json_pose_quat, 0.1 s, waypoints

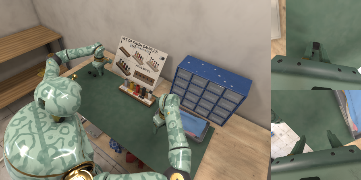R 505 -162 162, -1 0 -100, 100 0 -1, 66. L 447 474 92, 1 0 -100, -91 -41 -1, 20. Base. Camera 137 -433 884, 40 57 -72, 85 -53 5
{"right": {"position": [0.505, -0.162, 0.162], "rotation": [0.002, -0.709, -0.706, 0.001], "gripper": 0.066}, "left": {"position": [0.447, 0.474, 0.092], "rotation": [0.002, -0.839, 0.544, -0.003], "gripper": 0.020}, "base": [0.000, 0.000, 0.000]}

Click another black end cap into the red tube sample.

{"right": {"position": [0.506, -0.162, 0.162]}, "left": {"position": [0.474, 0.420, 0.122], "rotation": [0.004, -0.837, 0.547, -0.002], "gripper": 0.011}, "base": [0.000, 0.001, 0.000]}
